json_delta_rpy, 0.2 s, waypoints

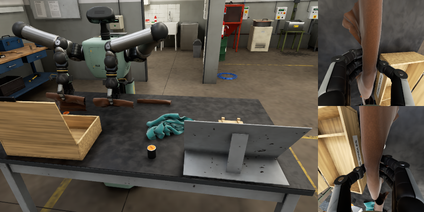R 457 -136 164, 26 2 -97, -97 -3 -26, 20, tips 0 -17 143, 23 20 147, 0 21 147, -23 21 147. L 440 154 141, 26 1 -96, 96 3 26, 18, tips 0 16 143, 23 -22 146, 0 -20 146, -23 -19 146. Base. Camera 1451 610 666, -87 -15 -46, -16 99 -3

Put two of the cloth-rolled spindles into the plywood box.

{"right": {"position": {"x": -0.9, "y": 0.2, "z": 2.1}, "rotation": {"roll": 0.1, "pitch": 0.7, "yaw": 0.0}, "grip": 0.05, "thumb": {"thumb_x": 0.0, "thumb_y": 24.9, "thumb_z": -12.7}, "index": {"index_x": 0.0, "index_y": -16.2, "index_z": -5.9}, "middle": {"middle_x": 0.0, "middle_y": -15.6, "middle_z": -5.8}, "ring": {"ring_x": 0.0, "ring_y": -16.5, "ring_z": -6.0}}, "left": {"position": {"x": 0.2, "y": 0.4, "z": 1.8}, "grip": 0.03, "thumb": {"thumb_x": 0.0, "thumb_y": -22.5, "thumb_z": -11.3}, "index": {"index_x": 0.0, "index_y": 14.6, "index_z": -4.7}, "middle": {"middle_x": 0.0, "middle_y": 14.0, "middle_z": -4.5}, "ring": {"ring_x": 0.0, "ring_y": 13.5, "ring_z": -4.6}}, "base": {"forward": 5.1, "left": -14.7, "turn_left": -0.1}}
